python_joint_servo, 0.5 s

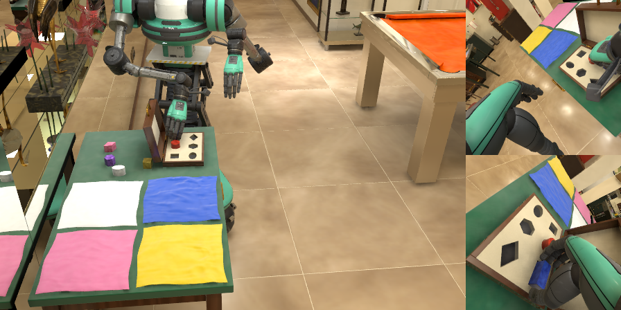R joints 56 2 -83 80 14 -85 64, 469 99 842, 4 -23 -97, 98 18 0, 53, tips 15 13 124, 21 81 126, 3 81 126, -12 80 122, -28 82 110. L joints -7 35 19 144 37 -96 17, 363 300 1007, 0 0 -100, -100 0 0, 96, tips 15 12 123, 21 -106 124, 4 -106 125, -13 -107 122, -28 -104 102. Torso joints 315. Base. Camera 2133 555 1806, -84 -11 -53, -13 99 0
right.servo_j([0.981, 0.036, -1.454, 1.403, 0.240, -1.478, 1.125])
right.gripper.move(0.053)
right.move_thumb(0.015, 0.013, 0.124)
right.move_index(0.021, 0.081, 0.126)
right.move_middle(0.003, 0.081, 0.126)
right.move_ring(-0.012, 0.080, 0.122)
right.move_little(-0.028, 0.082, 0.110)
left.servo_j([-0.130, 0.605, 0.336, 2.505, 0.653, -1.675, 0.302])
left.gripper.move(0.096)
left.move_thumb(0.015, 0.012, 0.123)
left.move_index(0.021, -0.106, 0.124)
left.move_middle(0.004, -0.106, 0.125)
left.move_ring(-0.013, -0.107, 0.122)
left.move_little(-0.028, -0.104, 0.102)
torso.move(0.315)
base.move(0.000, 0.000, 0.000)

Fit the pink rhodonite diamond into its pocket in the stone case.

right.servo_j([1.001, 0.046, -1.426, 1.477, 0.258, -1.551, 1.112])
right.gripper.move(0.054)
right.move_middle(0.004, 0.081, 0.126)
right.move_ring(-0.012, 0.081, 0.122)
